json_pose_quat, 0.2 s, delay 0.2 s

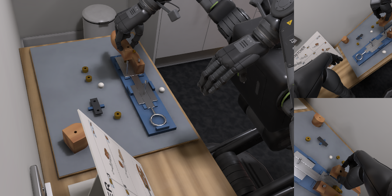R 483 -178 136, 2 -13 -99, 99 12 0, 10, tips 15 30 124, 15 65 125, 7 45 62, -10 42 56, -22 42 51. L 310 106 209, 0 0 -100, -100 0 0, 96, tips 15 12 123, 21 -106 124, 4 -106 125, -13 -107 122, -28 -104 102. Camera 715 605 718, -27 -66 -70, -95 30 9
{"right": {"position": [0.483, -0.178, 0.136], "rotation": [0.052, 0.660, 0.748, -0.044], "gripper": 0.010, "thumb": [0.015, 0.030, 0.124], "index": [0.015, 0.065, 0.125], "middle": [0.007, 0.045, 0.062], "ring": [-0.010, 0.042, 0.056], "little": [-0.022, 0.042, 0.051]}, "left": {"position": [0.310, 0.106, 0.209], "rotation": [0.000, 0.708, -0.706, 0.000], "gripper": 0.096, "thumb": [0.015, 0.012, 0.123], "index": [0.021, -0.106, 0.124], "middle": [0.004, -0.106, 0.125], "ring": [-0.013, -0.107, 0.122], "little": [-0.028, -0.104, 0.102]}}

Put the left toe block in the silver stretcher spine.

{"right": {"position": [0.482, -0.178, 0.130], "rotation": [0.047, 0.657, 0.752, -0.035], "gripper": 0.000, "thumb": [0.018, 0.062, 0.111], "index": [0.021, 0.033, 0.111], "ring": [-0.011, 0.042, 0.057]}}
